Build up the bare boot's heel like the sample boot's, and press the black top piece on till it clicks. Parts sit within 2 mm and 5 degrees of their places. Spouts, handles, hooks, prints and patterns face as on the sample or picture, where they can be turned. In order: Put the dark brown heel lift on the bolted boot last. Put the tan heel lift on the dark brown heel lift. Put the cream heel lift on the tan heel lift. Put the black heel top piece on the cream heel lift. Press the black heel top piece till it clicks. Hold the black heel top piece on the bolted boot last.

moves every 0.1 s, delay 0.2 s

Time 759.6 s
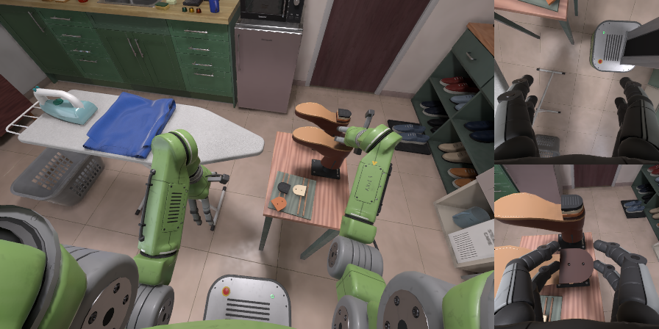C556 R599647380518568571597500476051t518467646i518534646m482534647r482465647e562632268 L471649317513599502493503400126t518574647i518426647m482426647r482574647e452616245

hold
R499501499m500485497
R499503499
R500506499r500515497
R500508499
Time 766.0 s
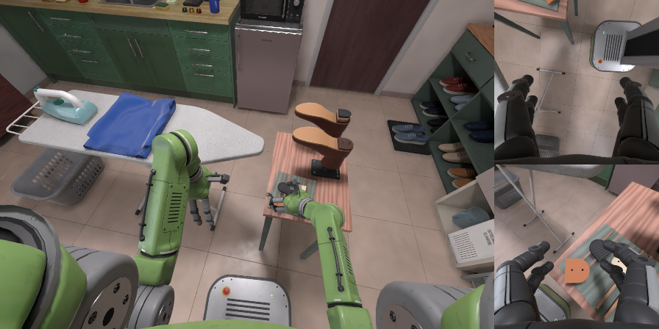C555 R534683337464568563587500550080t518452646i518548647m482547646r482453646e550620224 L471649317513599502493503400126t518574647i518426647m482426647r482574647e452616245

R500510499t500503500i500496500
R500514499500501500500t500511499i500484499m500484499r500517499
R501516499t500501500i500499500m500499500r500501500
R501517498t500499500
R500516499
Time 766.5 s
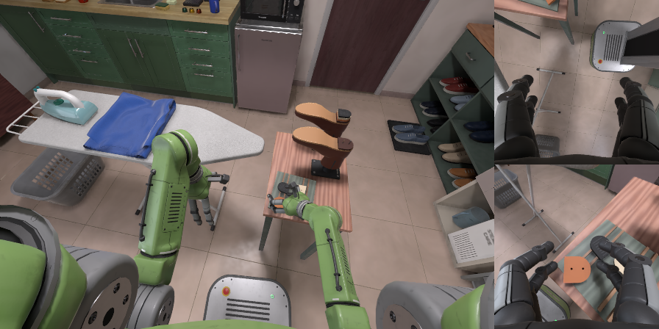C555 R534688337464568564587500549061t518461646i518538646m482537646r482463646e550621224 L471649317513599502493503400126t518574647i518426647m482426647r482574647e452616245

R500515499500501500500i500503500
R500511499
R500508499
hold
hold
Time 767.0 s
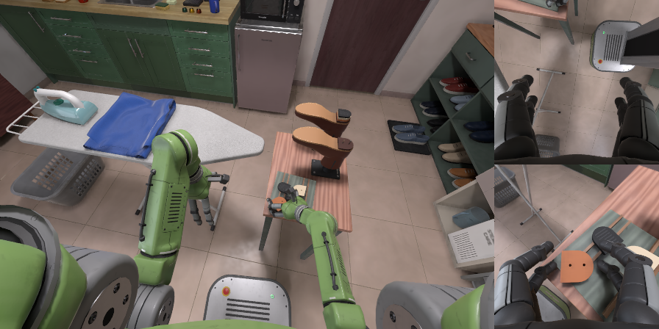C555 R534696337465568564587500549069t518458646i518542647m482542646r482458646e550624225 L471649317513599502493503400126t518574647i518426647m482426647r482574647e452616245

hold
Rt500505500i500495500m500495500r500505500
hold
Rt500505500i500495500m500495500r500505500
Rt500505500i500495500m500495500r500505500
Rt500505500i500495500m500495500r500505500
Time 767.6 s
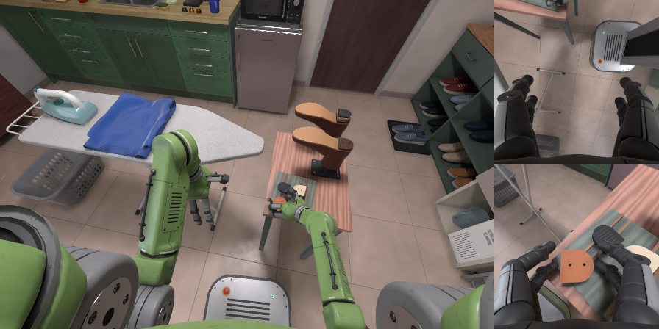C555 R534696337465568564587500549061t518462646i518539647m482538646r482462646e550625226 L471649317513599502493503400126t518574647i518426647m482426647r482574647e452616245

Ri500495500m500495500r500505500
Rt500511498i500483497m500483497r500517497
Rt500517496i500474493m500473493r500527493
R500498499t500499500i500502500m500499500r500501500
R500495499t500492502m500499500
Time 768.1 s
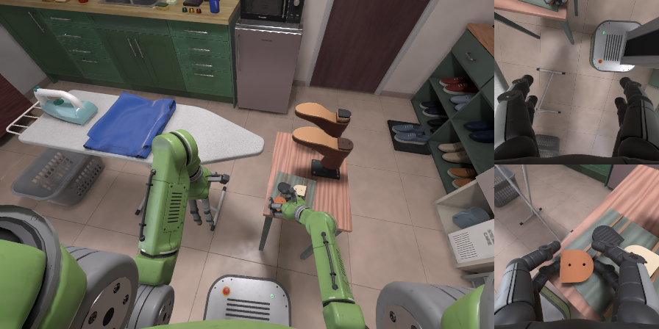C555 R534696337465568564587500549039t518472646i518526645m482534646r482466646e550625226 L471649317513599502493503400126t518574647i518426647m482426647r482574647e452616245

R500489500r500501500
R500482500e499498495
R500477499m500497500r500503500e499500493
R500476499e499501493
R500480500r500504500
